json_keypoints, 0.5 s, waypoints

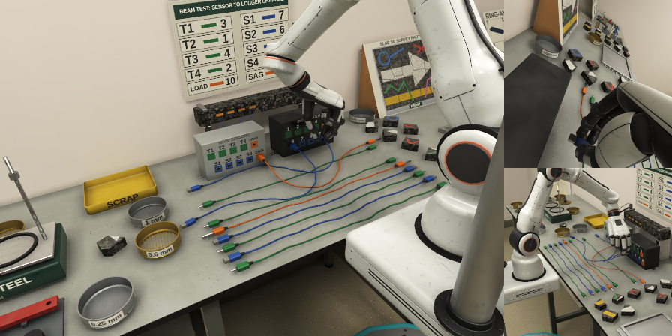R 580 -46 88, 3 -1 -100, -20 -98 0, 9, tips 21 51 176, 33 80 178, 8 81 177, -15 61 80, -31 59 72. Base. Camera -234 552 539, 80 -34 -49, -44 -90 -9
{"arm": {"points": [576.1, -45.2, 208.2, 582.9, -32.2, 88.2, 577.2, -60.4, 88.3], "thumb": [21.0, 50.8, 176.1], "index": [33.1, 80.2, 178.1], "middle": [8.1, 81.4, 177.3], "ring": [-14.7, 61.0, 79.6], "little": [-31.0, 59.2, 72.5]}, "base": [0.0, 0.0, 0.000]}

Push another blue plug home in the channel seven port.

{"arm": {"points": [587.6, -23.4, 168.1, 592.5, -13.0, 48.2, 591.8, -33.0, 48.1], "thumb": [24.6, 78.8, 165.0], "index": [31.1, 65.8, 172.8], "middle": [7.9, 69.2, 171.0], "ring": [-15.1, 61.5, 79.1], "little": [-30.3, 59.1, 72.5]}, "base": [0.1, 0.0, 0.000]}
